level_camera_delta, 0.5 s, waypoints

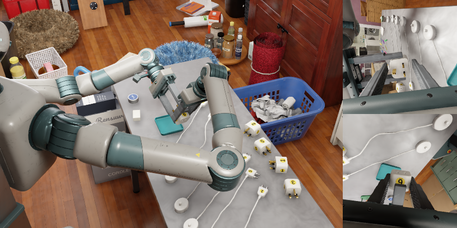R 10 1009 1168, -41 87 26, -79 -20 -58, 49. L 7 1007 1171, 46 44 -77, -41 88 25, 65. Camera 1151, -2 65 76, 100 2 0

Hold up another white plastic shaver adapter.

R500500500500500500488 L503504495500500500500
